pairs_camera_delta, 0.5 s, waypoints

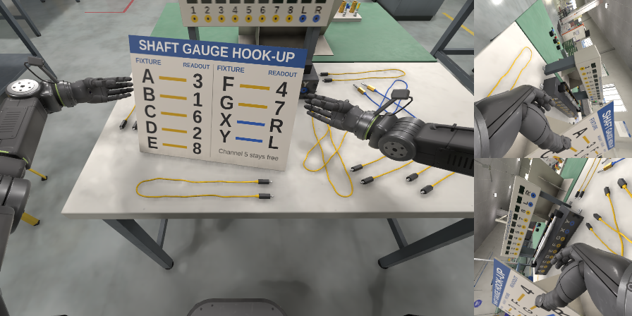R 184 -139 533, -95 -31 2, 14 -37 92, 58, tips 13 4 105, 18 75 105, 3 74 105, -10 75 102, -23 75 92. L -308 -200 584, 98 -6 -17, -14 37 -92, 57, tips 13 -4 105, 18 -74 105, 3 -74 105, -10 -75 102, -23 -75 92. Base. Head 0 53. Camera 508, 0 -60 -80

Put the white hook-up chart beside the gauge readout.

R: position x=-44 y=-14 z=+1 rotation rx=+0.0 ry=+0.0 rz=-0.1 grip=-16 thumb thumb_x=+0 thumb_y=+8 thumb_z=+0 index index_x=+0 index_y=-10 index_z=+0 middle middle_x=+0 middle_y=-10 middle_z=+0 ring ring_x=+0 ring_y=-10 ring_z=+0 little little_x=+0 little_y=-9 little_z=+0 | L: position x=+50 y=-2 z=-10 rotation rx=-0.1 ry=-0.5 rz=+0.4 grip=-16 thumb thumb_x=+0 thumb_y=-8 thumb_z=+0 index index_x=+0 index_y=+10 index_z=+0 middle middle_x=+0 middle_y=+10 middle_z=+0 ring ring_x=+0 ring_y=+10 ring_z=+0 little little_x=+0 little_y=+9 little_z=+0 | base forward=+0 left=+0 turn_left=+0.0
